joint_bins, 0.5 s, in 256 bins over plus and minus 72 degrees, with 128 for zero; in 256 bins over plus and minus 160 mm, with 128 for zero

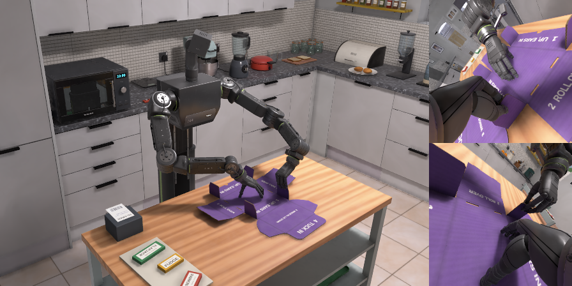R joints 48 26 -69 89 53 -51 -1, 517 4 12, 2 2 -100, 54 84 2, 81, tips 12 -11 103, 18 89 104, 3 90 104, -10 90 102, -24 88 86. L joints 65 25 -68 53 101 -70 -81, 604 122 62, 9 0 -100, 11 99 1, 0, tips 13 -34 104, 17 -44 106, 2 -42 105, -11 -40 102, -23 -40 92. Torso joints 792. Base. Camera 1777 -1238 1107, -71 57 -42, 62 78 1

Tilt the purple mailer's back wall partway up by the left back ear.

128 128 128 128 128 128 128 255 128 128 128 128 128 128 128 129 129 128 128 128 128 128 128 124 139 127 149 120 142 142 0 128 128 128 128 128 128 128 128 128 128 128 128 128 128 128 128 128 128 128
